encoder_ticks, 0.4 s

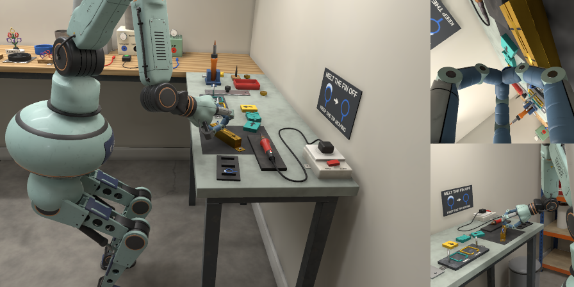R joints 48 26 129 98 71 80, 417 -172 70, 80 44 -41, -60 66 -45, 0, tips 0 -7 133, 7 3 134, -6 4 134. Torso joints 154. Base. Camera 243 -1090 462, 13 88 -46, 99 -12 6
2594,2346,3512,3158,2856,2962,0,0,-7,133,7,3,134,-6,4,134,154,0,0,2048

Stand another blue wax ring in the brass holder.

2594,2346,3511,3157,2856,2961,3,0,-10,133,10,5,134,-9,6,134,154,0,0,2048
